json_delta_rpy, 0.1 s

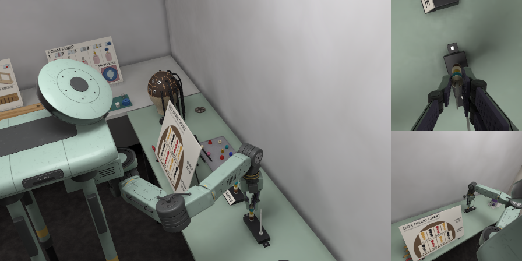R 663 -209 887, 0 0 -100, 97 -26 0, 16. Base. Camera 117 -1300 2096, 25 78 -57, 93 -36 -9

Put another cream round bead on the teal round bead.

{"arm": {"grip": 0.24}}
